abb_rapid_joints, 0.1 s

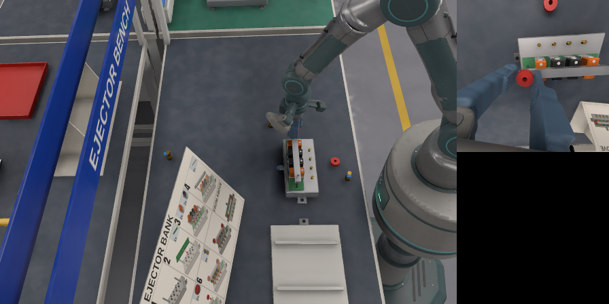R joints 13 28 125 0 27 -2, 452 -94 110, -1 0 -100, 19 98 0, 28. Torso joints 269. Base. Camera 442 728 1227, 15 -54 -83, -98 -18 -6
MoveAbsJ [12.7,28.0,124.9,0.2,27.4,-2.2], vmax, fine, tool0;
g_MoveTo 28.2;
Set_torso [269.3];
Set_base [0.0,0.0,0.0];

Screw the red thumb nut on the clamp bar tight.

MoveAbsJ [12.6,28.3,124.1,-0.5,27.5,26.1], vmax, fine, tool0;
g_MoveTo 17.6;
Set_base [-0.1,0.2,0.0];
